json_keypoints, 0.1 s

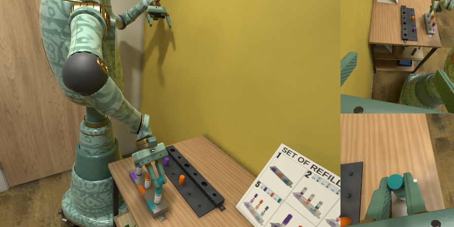R 254 -541 130, 30 -64 -70, -90 -43 0, 20. L 360 246 564, 16 -75 -64, -98 -18 -3, 110. Base. Camera 121 -985 636, 26 85 -46, 97 -23 12
{"right": {"points": [217.1, -464.5, 215.0, 271.6, -532.8, 130.4, 235.7, -549.9, 130.5]}, "left": {"points": [340.6, 335.9, 640.6, 296.1, 233.9, 561.6, 423.8, 257.8, 565.7]}, "base": [0.0, 0.0, 0.000]}

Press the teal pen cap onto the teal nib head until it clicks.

{"right": {"points": [217.3, -466.8, 205.1, 261.9, -537.6, 118.5, 243.9, -546.2, 118.5]}, "left": {"points": [341.9, 333.1, 641.2, 297.4, 231.3, 562.0, 425.1, 255.3, 566.0]}}
